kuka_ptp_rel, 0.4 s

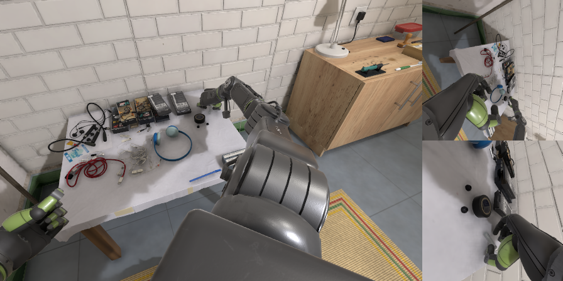R joints 11 64 9 35 93 -43 -96, 374 -803 7, 14 -51 -85, 97 26 1, 13, tips 17 27 106, 17 67 107, 6 43 74, -10 40 65, -22 39 59. L joints 55 21 -70 113 46 -42 148, 407 -167 227, -13 -99 5, -68 13 72, 17, tips 17 -25 106, 17 -69 108, 6 -44 74, -10 -40 66, -21 -39 59. Torso joints 9. Camera 53 -76 583, 28 -65 -70, -92 -40 0

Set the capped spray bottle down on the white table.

R: PTP_REL {A1 -17.52, A2 6.07, A3 8.85, A4 14.55, A5 0.50, A6 0.01, A7 13.71}
R: GRIP(13.1)
L: GRIP(17.0)
